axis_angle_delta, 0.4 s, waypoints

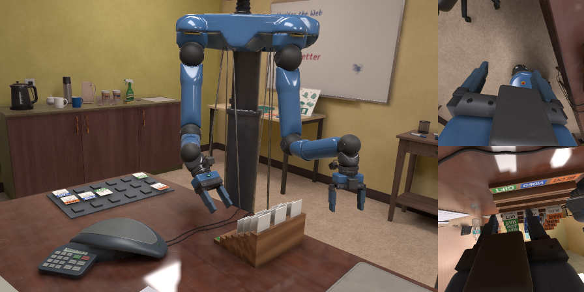R 570 76 105, 41 64 -65, -85 52 -2, 61. L 384 489 88, 8 7 -99, 38 -93 -4, 94. Base. Camera 1621 357 598, -93 -26 -25, -28 96 3

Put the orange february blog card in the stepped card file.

right position: -9.3 -11.1 -1.2; rotation: -0.87 0.48 0.08 22.0
left position: 0.0 0.0 0.0
base: 0.0 0.0 0.0
